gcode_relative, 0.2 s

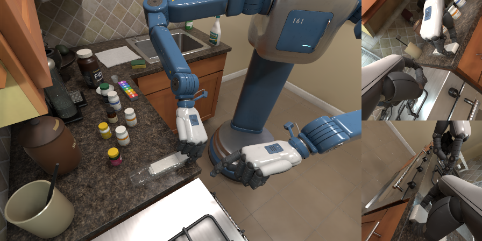R 750 -421 25, 20 -22 -96, 74 67 0, 23, tips 20 36 177, 22 96 178, 9 64 89, -14 61 79, -31 60 72. L 857 -221 77, 33 -23 -92, -21 93 -31, 0, tips 47 -111 134, 41 -156 172, 8 -57 91, -14 -53 83, -31 -53 77. Camera 1181 -356 642, -69 -15 -70, -23 97 2

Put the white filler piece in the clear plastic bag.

T1 G91 G1 X1.3 Y-0.6 Z-1.7 A-0.8 B-1.3 C0.0 S8.4
T1 M100 (thumb) -0.9 -5.4 1.9
T1 M100 (index) -0.5 4.2 2.2
